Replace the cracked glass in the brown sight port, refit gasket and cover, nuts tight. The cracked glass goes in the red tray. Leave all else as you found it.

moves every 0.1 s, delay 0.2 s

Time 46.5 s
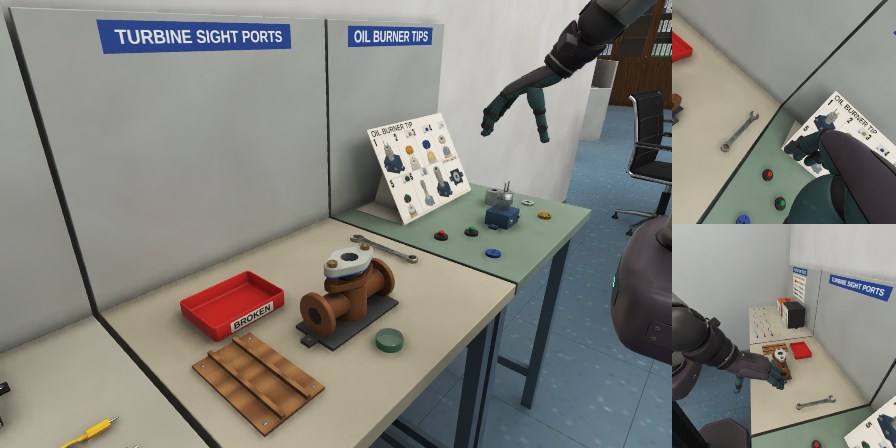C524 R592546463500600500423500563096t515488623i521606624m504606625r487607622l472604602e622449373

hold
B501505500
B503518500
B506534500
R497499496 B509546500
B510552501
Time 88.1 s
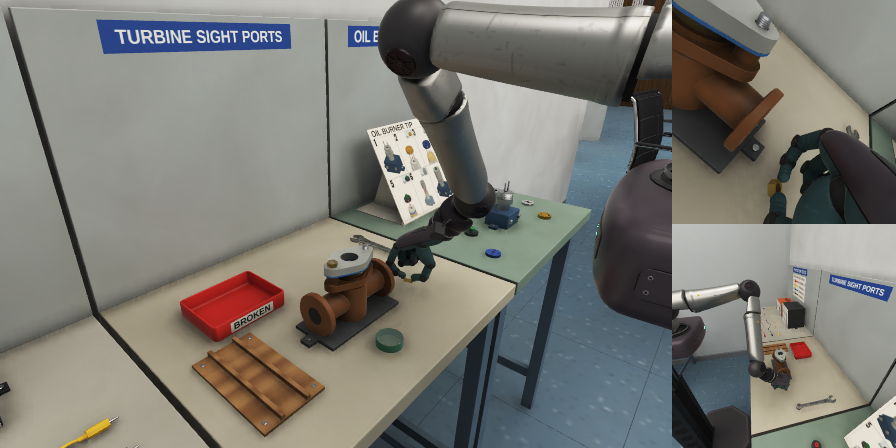C524 R539622446499600499422500563005t521532607i523559609m507545562r490543556l478542551e527501395

R500512499t501507497
R500507500t500503498i498496498
R500505500500500500500t500499500i500501501
Rt500497500i501504501
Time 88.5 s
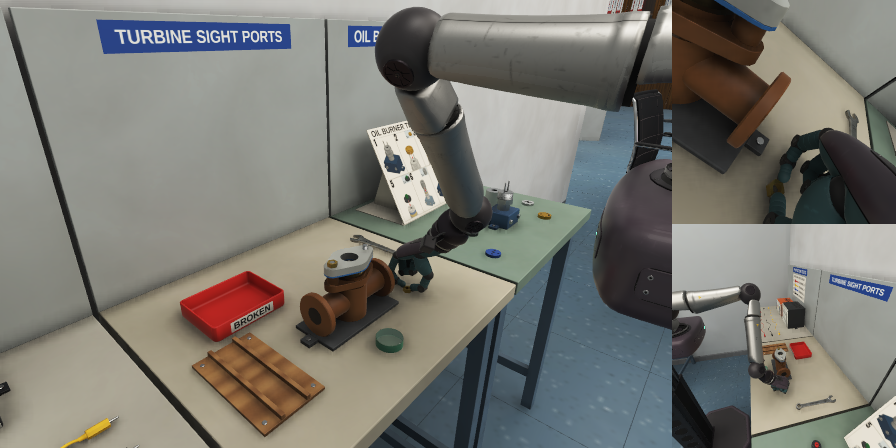C524 R539628446500600500426500567005t521532607i522558609m507545562r490543556l478542551e526505394

Rt500494500i502506500
Rt497491500i499511499m500499505r500498504l500498504
Rt497496500i497510499m500498507r500499504l500499503
Rt497499500i494507499m500499508r500498507l501498506
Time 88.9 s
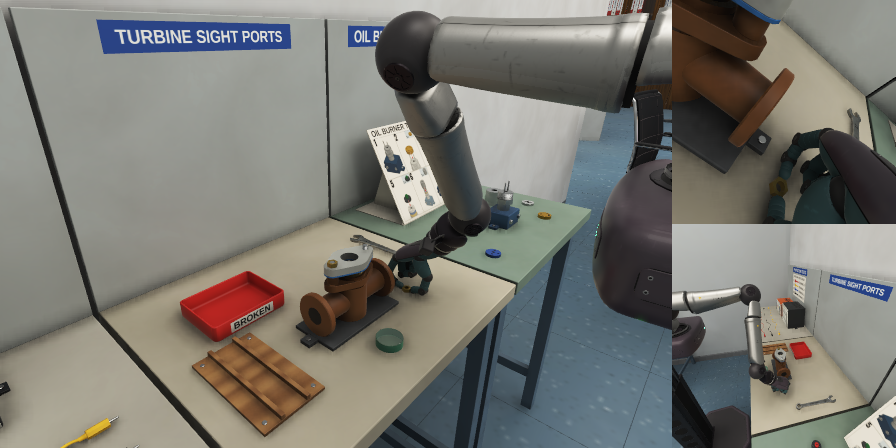C524 R539629446500600500426500568015t521525607i523565608m507545564r490542557l478541552e527506394

Rt498502500i495500500m500500506l500500503
Rm500500504r500500503l500500503
Ri499497500m500500503r500500502l500500502
R500500499r500500502
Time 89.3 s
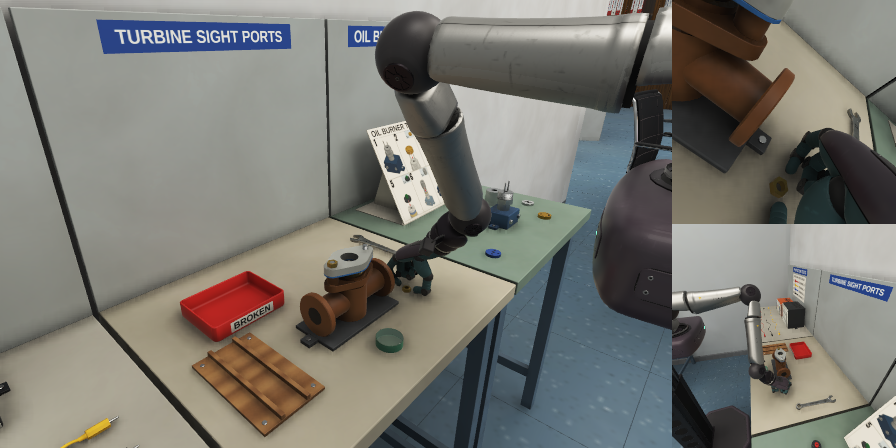C524 R539629446500600500426500568017t517525607i517571608m507544572r490540563l478540557e527506394

Rr500500502
Rl501500501
Rr500500501
hold
Rl500499501
R501498499
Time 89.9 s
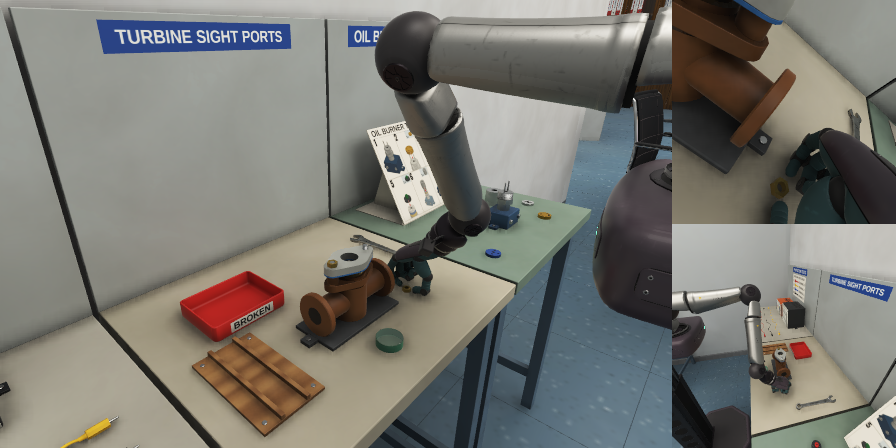C524 R539629446500600500426500568015t517526607i517568608m507543574r490540566l479540559e526506394

R501496499
R501492500
R501488500
R501481500500506500500t500501500i500499500e496484492
R500471499500518500500
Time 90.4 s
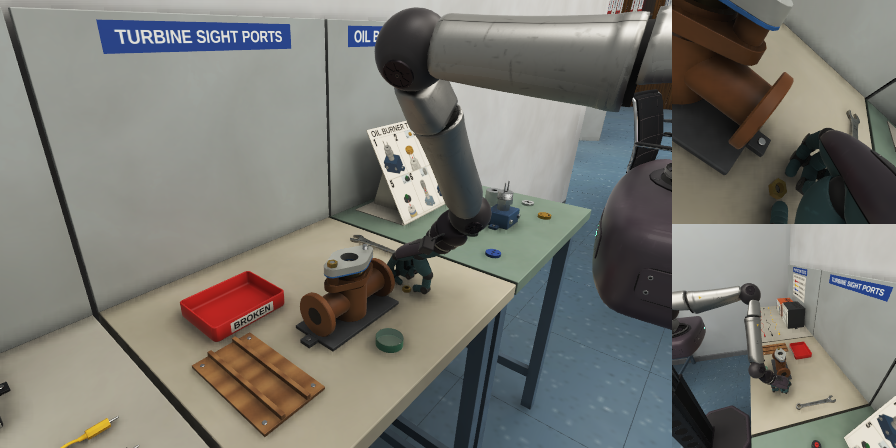C524 R539627446500600500426500568015t517526607i517568608m507543574r490540566l478539560e526504394

R498460498500533500500
R495449496500547500500
R491443491500555500500
R486441487500559500500
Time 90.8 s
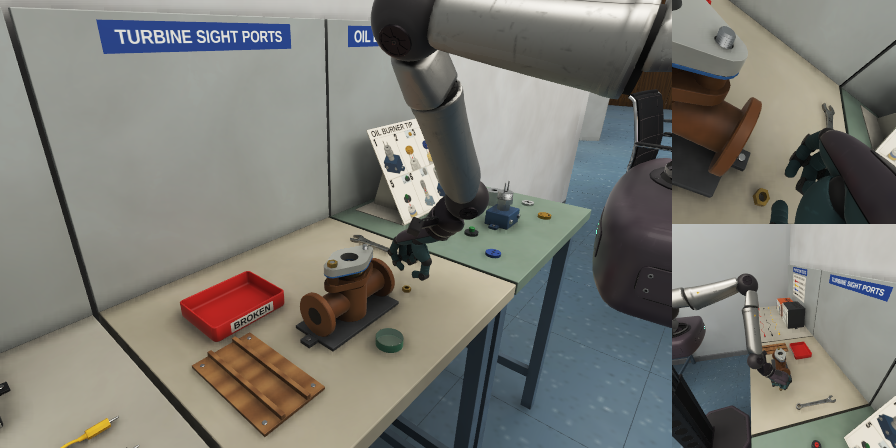C524 R538614446500600500452500588014t517526607i517568608m507543574r490540566l478539560e524490386

R480445481500560500500
R473449475500561500500
R465457470500561500500e485501416
R458464465500561500500e488514434
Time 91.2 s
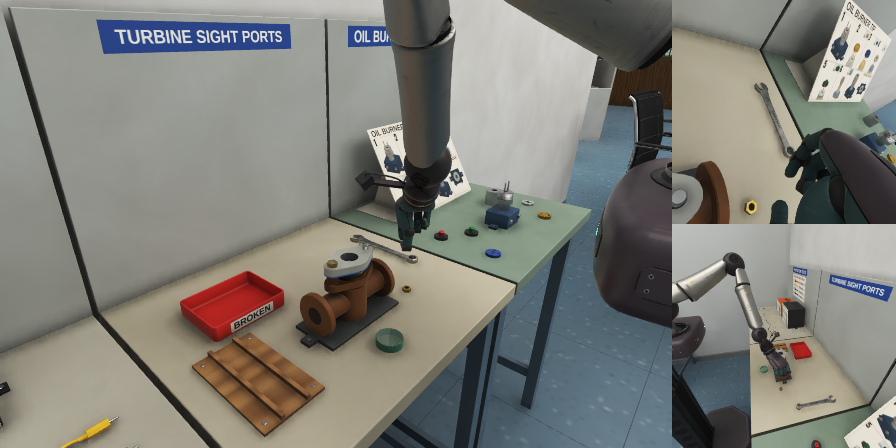C524 R534597441500600500513500599014t517526607i517568608m507543574r490540566l478539560e521475368

R455474464500561500500e489523459
R453483462500561500500
R452492461499560500500
R452501461499560500500
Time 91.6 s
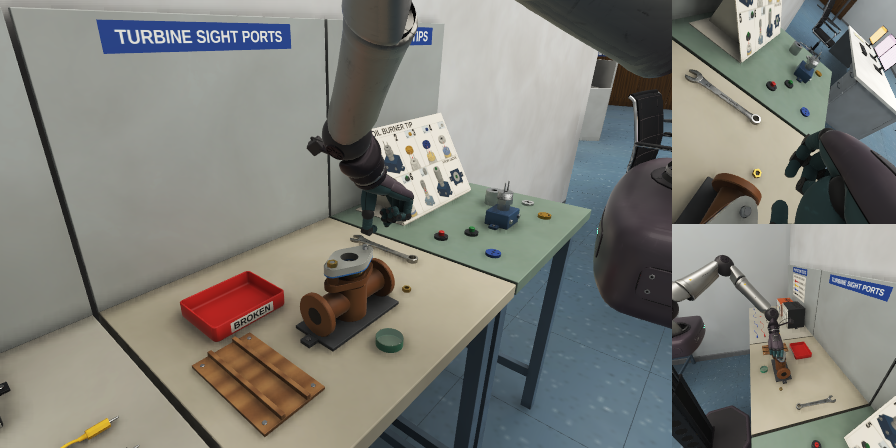C524 R519585429499600501576500564014t517526607i517568608m507543574r490540566l478539560e517477343

R457509465499556499500
R464517470499548499500
R475520479499534500500
R487521489499519501500
